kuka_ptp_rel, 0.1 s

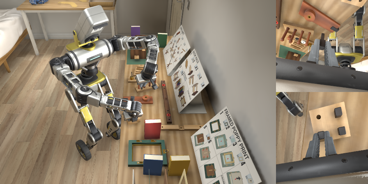R joints 84 4 -100 49 118 -90 -117, 470 -7 51, -44 16 -88, 36 93 -1, 13. L joints 108 19 -104 71 123 -113 -148, 433 127 231, -44 16 -88, -35 -94 0, 13. Torso joints 357. Base. Camera 1205 -596 1068, -57 51 -65, 66 75 0

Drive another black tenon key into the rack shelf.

R: PTP_REL {A1 0.92, A2 0.41, A3 0.63, A4 0.94, A5 0.17, A6 -0.78, A7 0.84}
R: GRIP(0.0)
L: PTP_REL {A1 0.05, A2 1.75, A3 0.01, A4 0.94, A5 0.52, A6 0.40, A7 2.12}
L: GRIP(0.0)
